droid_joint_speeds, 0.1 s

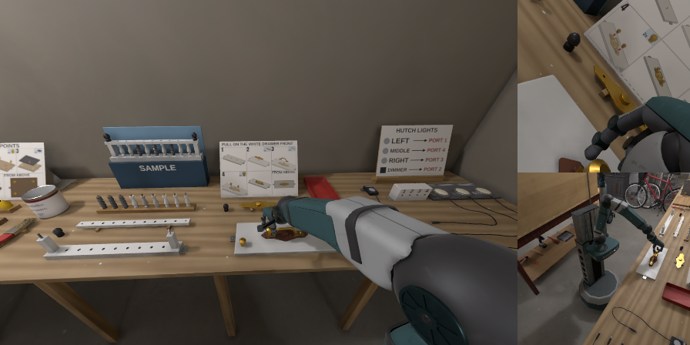R joints -27 7 119 17 0, 496 244 905, 0 0 -100, 89 46 0, 10, tips 2 29 124, 28 64 125, 6 44 70. Torso joints 476. Base. Head 12 31. Camera 28 191 1451, 84 17 -52, 20 -98 0

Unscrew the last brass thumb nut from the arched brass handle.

[0.00, 0.00, 0.00, 0.00, 0.00, 0.82, 0.042, -0.012, 0.000, -0.043, 0.010, 0.000, 0.000, 0.000, 0.000, 0.000, 0.000, 0.000, 0.00, 0.00, 0.00]
